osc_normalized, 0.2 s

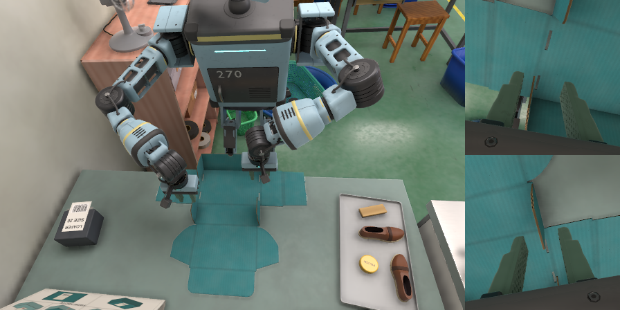R 529 -171 462, -4 1 -100, 3 -100 -1, 34. L 430 73 465, -7 0 -100, 3 -100 -1, 40. Base. Camera 955 105 1280, -60 -13 -79, -10 99 -9

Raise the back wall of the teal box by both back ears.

[0.000, 0.000, 0.000, 0.000, 0.000, 0.000, 0.38, 0.000, 0.000, 0.000, 0.000, 0.000, 0.000, 0.27, 0.000, 0.000, 0.000]
